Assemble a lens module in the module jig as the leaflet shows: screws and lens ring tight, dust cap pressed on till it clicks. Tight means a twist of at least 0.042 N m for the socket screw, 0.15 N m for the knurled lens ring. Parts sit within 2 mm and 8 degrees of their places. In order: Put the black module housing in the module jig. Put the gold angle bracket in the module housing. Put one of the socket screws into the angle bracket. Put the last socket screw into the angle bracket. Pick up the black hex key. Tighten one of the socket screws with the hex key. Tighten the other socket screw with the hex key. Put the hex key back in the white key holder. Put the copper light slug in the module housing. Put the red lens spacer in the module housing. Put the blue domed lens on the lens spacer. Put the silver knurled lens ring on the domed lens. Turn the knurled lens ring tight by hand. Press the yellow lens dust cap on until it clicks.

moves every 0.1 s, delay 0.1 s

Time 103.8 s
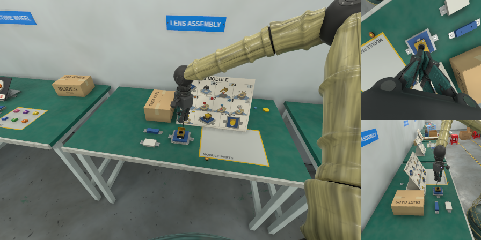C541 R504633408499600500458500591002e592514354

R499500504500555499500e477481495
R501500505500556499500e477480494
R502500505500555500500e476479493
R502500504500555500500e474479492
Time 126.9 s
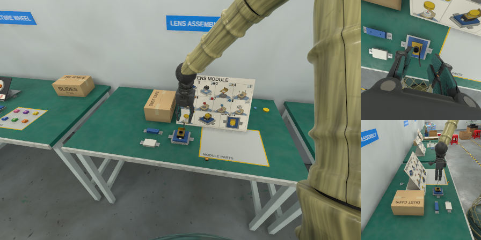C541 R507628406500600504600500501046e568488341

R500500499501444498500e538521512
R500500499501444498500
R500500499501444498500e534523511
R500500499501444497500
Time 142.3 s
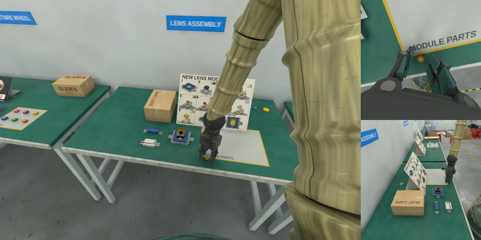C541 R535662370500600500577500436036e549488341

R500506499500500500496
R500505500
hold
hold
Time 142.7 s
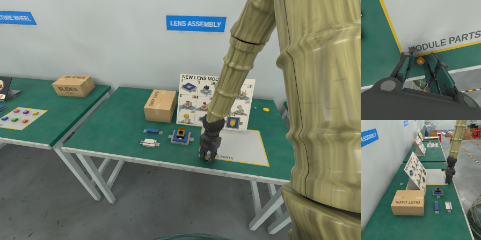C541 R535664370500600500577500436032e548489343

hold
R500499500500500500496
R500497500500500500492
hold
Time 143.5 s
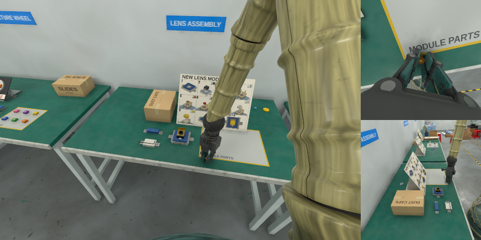C541 R534663370500600500577500436015e548489342

hold
R500500500
hold
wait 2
R500488500
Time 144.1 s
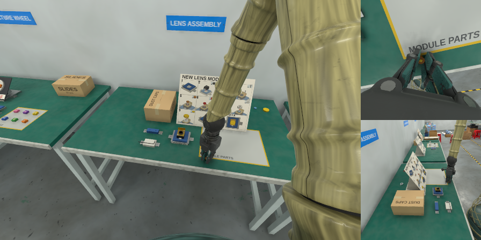C541 R535663370500600500577500436014e548489342

R499475500
R497462502500502500500e520474473
R493456507500507501500
R482463521500518503500
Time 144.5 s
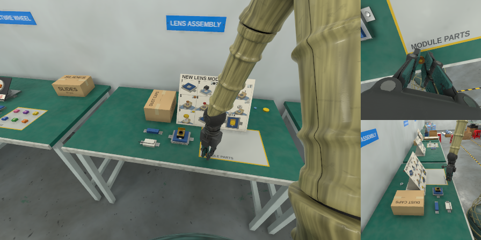C541 R534651371500600501575501434014e555479332

R470476534499528505500
R463489541498533507500
R461496543499536508500
R462499543498536508500e487515518
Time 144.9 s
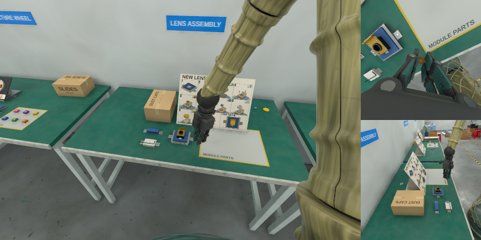C541 R523641383493600500547503412014e554478331

R462501542497535508500e486517519
R466508538497532507500e485520521
R472516532498526506500e486522521
R484519518499515504500
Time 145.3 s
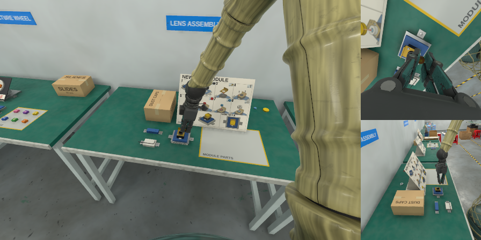C541 R505643402483598502492501400014e545488342

R495519506
R500511500
R501504499
hold
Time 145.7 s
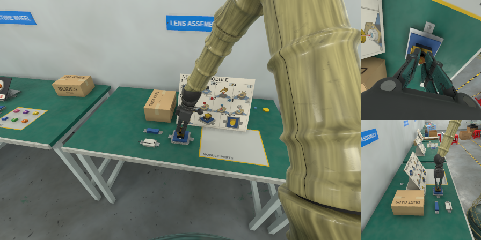C541 R503650405480598503484500401014e544492345

hold
hold
R500500500500501500500
hold
hold
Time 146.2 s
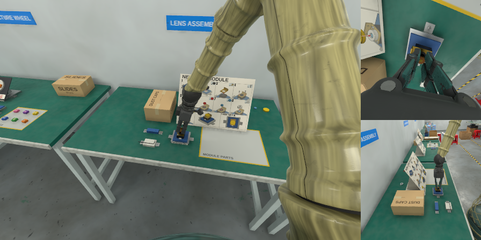C541 R503650406480598503483500401014e544492345

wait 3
R500501500
R500503500
R500504500
R500504499
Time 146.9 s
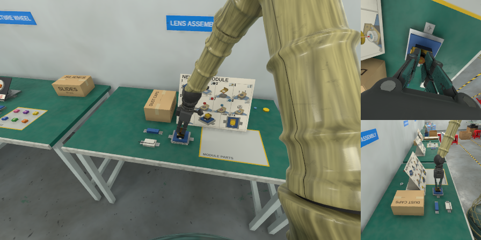C541 R503651406480598503483500401014e544493346

R501503499
R502501499500499499500
R501501499499499493500
R499500500498500488500
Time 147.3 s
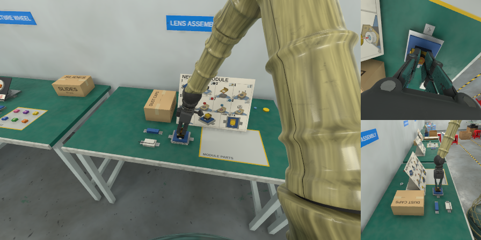C541 R504651405482598503484500401014e544493346

R496501500498501486500
R496501500499500488500
R499500500499500493500
R500500500
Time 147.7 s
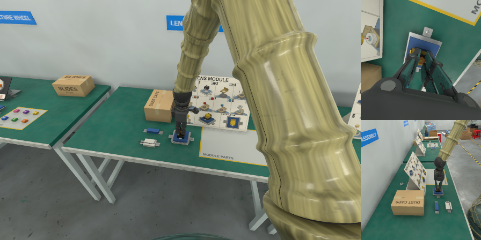C541 R503652406500600500484500401014e522493341

hold
hold
R499499500500500500511
hold
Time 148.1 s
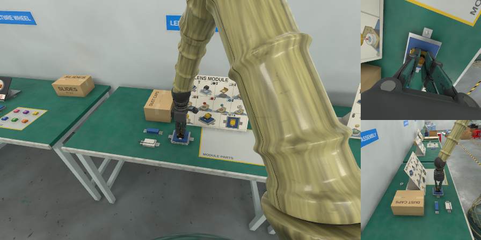C541 R502652406500600500483500401015e519494341

R500500500
hold
hold
hold
R501487500
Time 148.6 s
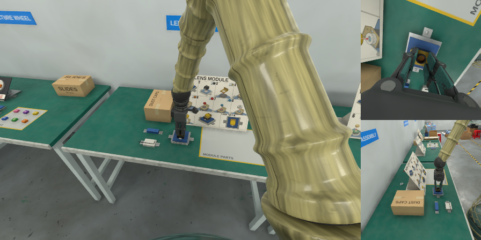C541 R502652406500600500483500401026e519494341

R503473502500499500500
R512462509500496500500e521480488
R523458517500492500504
R533459525500490500500
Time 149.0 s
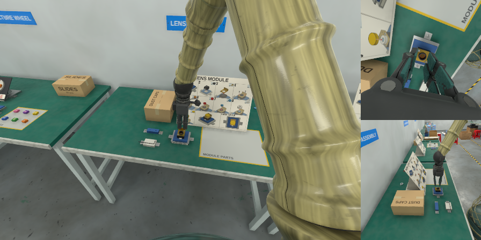C541 R508637410500600500489500401026e528486336

R537461528500489500507
R536461529500488500500
R537461528500488500500
R538462528500488500500e539495499
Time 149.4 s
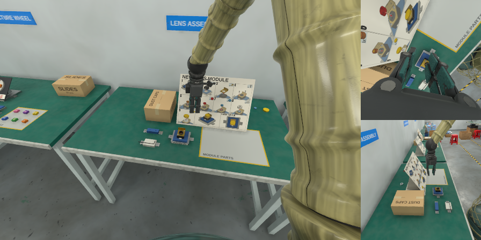C541 R524620422500600500507500400033e544481334

R538462528500488500505e539498500
R537462529500489500500e535500500
R537461529500489499500e532502500
R537462529500488499503e530503501
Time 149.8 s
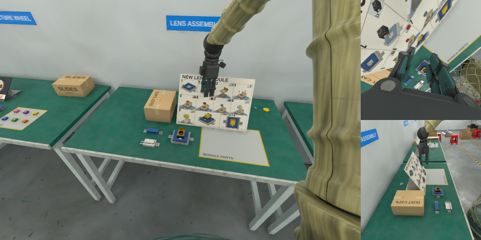C541 R541603435500600500524500403038e560481334

R537462528500488500505
R537462528500488500500
R537462529500488500503
R537462529501488500500
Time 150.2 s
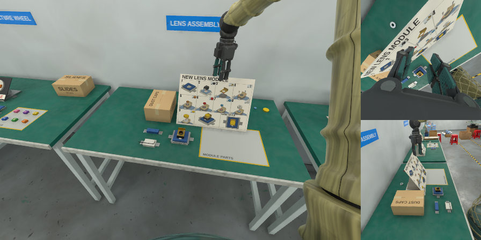C541 R558586447499600500542500409046e572484336

R537464529501489499500
R536470528500489499500e518518513
R531480525500489500500
R519500516
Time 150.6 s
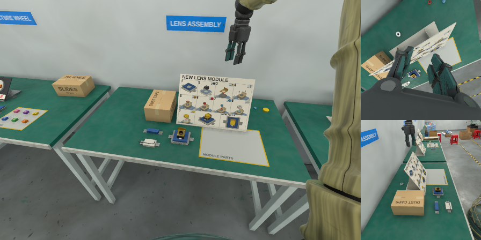C541 R574573459499600500557500418046e581492341

R506514506501498499503
R498512500
hold
R498499499500500500500
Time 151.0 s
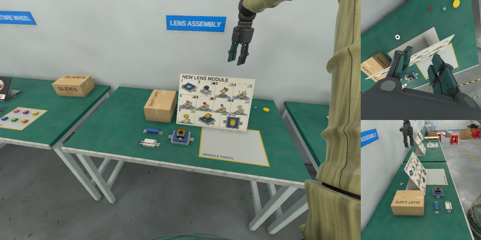C541 R575577461500600500558500419049e582493343

hold
hold
hold
hold
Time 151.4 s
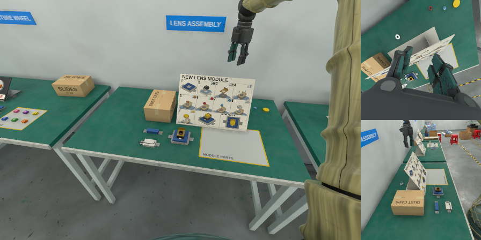C541 R575577461500600500558500419049e581494343

hold
hold
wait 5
B501500500
B508500500
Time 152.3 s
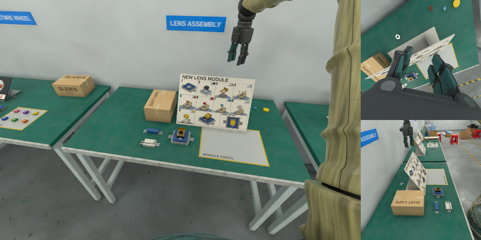C541 R575577461500600500558500419049e581494343

B521500500
B535500499
B545500499
B550500499
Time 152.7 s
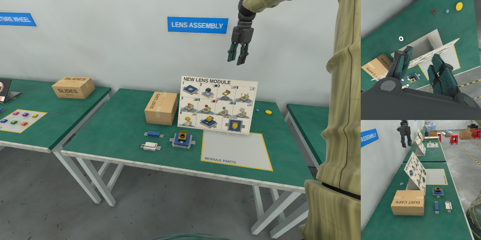C541 R575577461500600500558500419049e581494346

B549500499
B543500499
B532500500
B518500500
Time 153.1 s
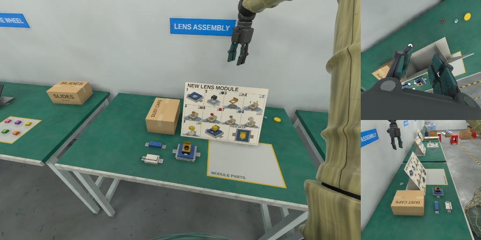C541 R575577460500600500558500419049e581494343

hold
hold
hold
hold
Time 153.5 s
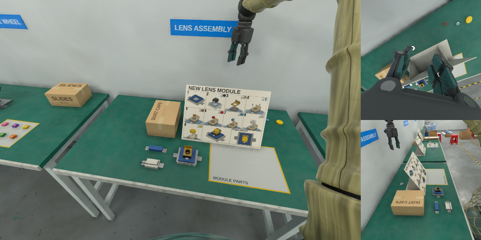C541 R575577461500600500558500419049e581494343

hold
hold
hold
hold
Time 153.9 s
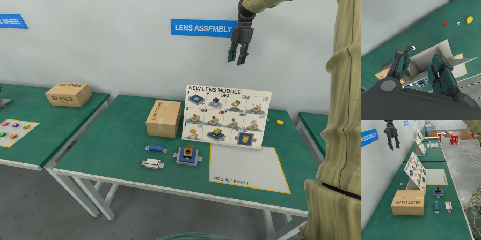C541 R575577461500600500558500419049e581494343

hold
R501501500
R506508499500501500500
R513518498500502500500
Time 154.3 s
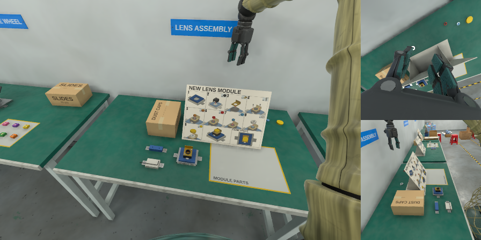C541 R576578461500600500558500419049e582494343

R523530497500504500500
R530539497500505500500
R533543496500505500500
R533545496500505500500e520516506
